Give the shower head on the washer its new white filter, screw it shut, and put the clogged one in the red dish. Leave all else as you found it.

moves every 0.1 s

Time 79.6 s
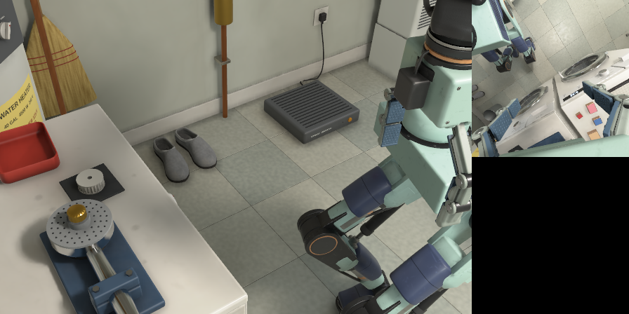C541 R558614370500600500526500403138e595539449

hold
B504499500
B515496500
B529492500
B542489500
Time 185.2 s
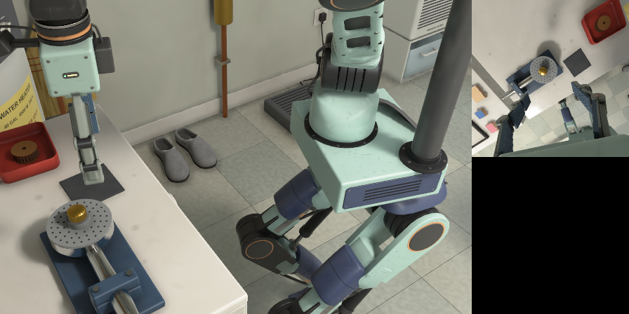C541 R450620392499600500475500597100e536560407

hold
hold
hold
hold
hold
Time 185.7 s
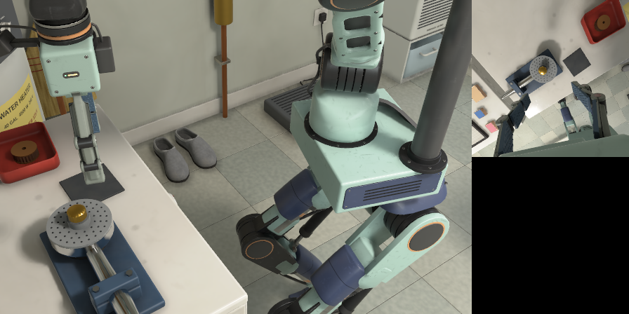C541 R450620392500600500475500597100e536560407

hold
hold
hold
hold
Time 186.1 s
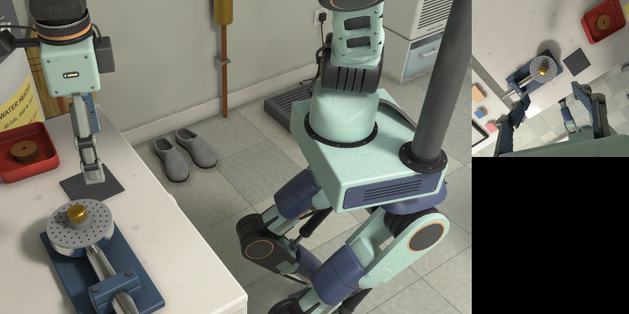C541 R450620392500600500475500597100e536560407

hold
hold
hold
hold
hold
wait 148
done
